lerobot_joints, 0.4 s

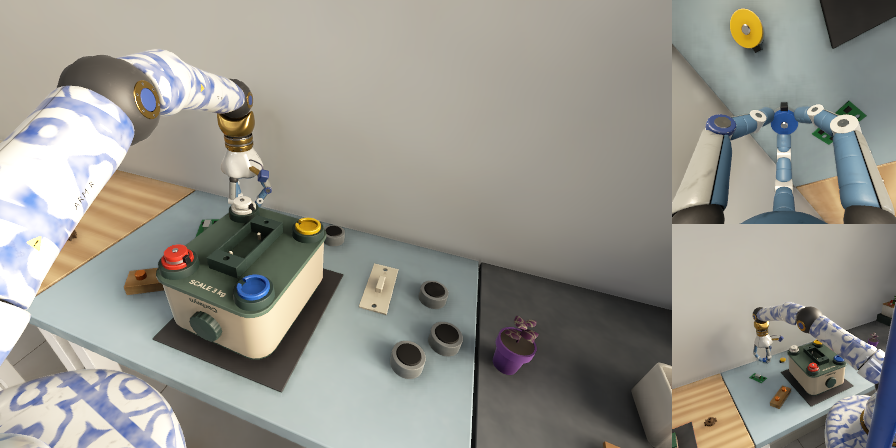R joints -28 64 -9 46 9 70 -112, 641 259 52, 0 0 -100, -68 73 0, 26, tips 0 -21 146, 19 11 146, -18 10 146. Torso joints 541. Base. Camera 133 -267 495, 72 39 -57, 51 -86 5
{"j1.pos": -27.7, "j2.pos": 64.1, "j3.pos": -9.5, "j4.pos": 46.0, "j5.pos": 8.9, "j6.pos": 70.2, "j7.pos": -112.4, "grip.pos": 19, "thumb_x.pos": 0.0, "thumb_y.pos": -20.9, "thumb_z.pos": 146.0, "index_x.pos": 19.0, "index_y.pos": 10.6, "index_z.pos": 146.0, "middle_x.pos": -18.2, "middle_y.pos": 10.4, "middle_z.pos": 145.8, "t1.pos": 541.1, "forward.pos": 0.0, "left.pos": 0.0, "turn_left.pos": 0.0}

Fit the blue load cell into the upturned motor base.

{"j1.pos": -28.4, "j2.pos": 60.0, "j3.pos": -12.3, "j4.pos": 44.7, "j5.pos": 10.7, "j6.pos": 76.3, "j7.pos": -96.3, "grip.pos": 8, "thumb_x.pos": 0.0, "thumb_y.pos": -13.4, "thumb_z.pos": 142.9, "index_x.pos": 9.1, "index_y.pos": 5.5, "index_z.pos": 141.9, "middle_x.pos": -9.2, "middle_y.pos": 5.3, "middle_z.pos": 141.8, "t1.pos": 541.1, "forward.pos": 0.0, "left.pos": 0.0, "turn_left.pos": 0.0}
